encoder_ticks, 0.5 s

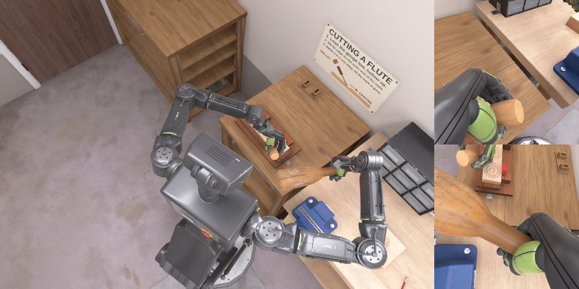R joints 87 68 -74 101 103 -91 -7, 409 -321 1071, -39 -16 -91, 64 66 -39, 0, tips 14 50 119, 21 48 124, 5 36 118, -13 47 122, -27 48 108. L joints 79 28 -88 103 89 -49 51, 401 -70 991, -51 -37 -77, -78 58 24, 28, tips -9 -23 120, 21 -64 124, 5 -69 125, -12 -73 122, -27 -71 109. Torso joints 463. Base. Camera -173 -203 2278, 33 26 -91, 59 -81 -2
3043,2826,1204,3201,3215,1013,1972,0,14,50,119,21,48,124,5,36,118,-13,47,122,-27,48,108,2951,2371,1046,3219,3057,1488,2632,28,-9,-23,120,21,-64,124,5,-69,125,-12,-73,122,-27,-71,109,463,0,0,2048

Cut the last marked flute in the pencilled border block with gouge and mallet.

3042,2824,1207,3190,3229,1010,1967,0,30,86,91,18,17,104,6,35,117,-13,47,122,-27,48,109,2949,2382,1046,3236,3032,1504,2659,13,3,-56,110,20,-50,119,4,-59,121,-12,-68,121,-27,-66,108,463,0,0,2048
